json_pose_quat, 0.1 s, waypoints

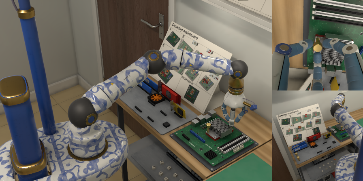R 665 -74 73, 1 0 -100, -99 14 -1, 24, tips 0 -20 147, 17 10 147, -18 10 146. Base. Camera -156 -1246 1212, 27 77 -57, 94 -35 -4
{"arm": {"position": [0.665, -0.074, 0.073], "rotation": [0.002, -0.656, 0.754, -0.003], "gripper": 0.024, "thumb": [0.000, -0.020, 0.147], "index": [0.017, 0.010, 0.147], "middle": [-0.018, 0.010, 0.146]}, "base": [0.000, 0.000, 0.000]}

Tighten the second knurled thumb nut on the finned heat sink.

{"arm": {"position": [0.665, -0.073, 0.076], "rotation": [-0.001, -0.777, 0.629, 0.000], "gripper": 0.025, "thumb": [0.000, -0.019, 0.147], "index": [0.017, 0.011, 0.147]}}
